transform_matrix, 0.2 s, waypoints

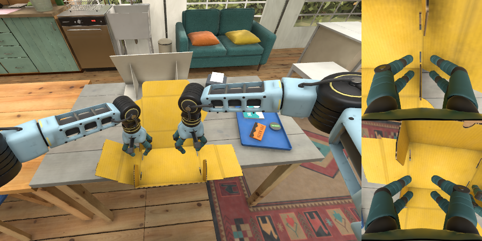R 475 -74 899, 0 0 -100, -10 99 0, 37, tips 19 -27 131, 19 26 131, -19 27 131, -19 -27 131. L 515 123 841, 0 0 -100, 2 100 0, 32, tips 19 24 131, 19 -24 131, -19 -24 131, -19 24 131. Base. Head -6 46. Camera 135 -7 1390, 69 -7 -72, -10 -99 0
right matrix: -0.995 -0.101 0.003 0.475 -0.101 0.995 0.000 -0.074 -0.003 0.000 -1.000 0.899; gripper: 0.037; thumb: 0.019 -0.027 0.131; index: 0.019 0.026 0.131; middle: -0.019 0.027 0.131; ring: -0.019 -0.027 0.131
left matrix: -1.000 0.019 -0.004 0.515 0.019 1.000 0.003 0.123 0.004 0.002 -1.000 0.841; gripper: 0.032; thumb: 0.019 0.024 0.131; index: 0.019 -0.024 0.131; middle: -0.019 -0.024 0.131; ring: -0.019 0.024 0.131
base: 0.000 0.000 0.000
head: -0.101 0.800

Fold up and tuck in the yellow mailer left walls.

right matrix: -1.000 0.003 0.002 0.462 0.003 1.000 0.000 -0.118 -0.002 0.000 -1.000 0.892; index: 0.019 0.027 0.131
left matrix: -1.000 0.019 -0.003 0.514 0.019 1.000 0.003 0.123 0.003 0.003 -1.000 0.839; gripper: 0.024; thumb: 0.019 0.019 0.131; index: 0.019 -0.020 0.131; middle: -0.019 -0.019 0.131; ring: -0.019 0.019 0.131
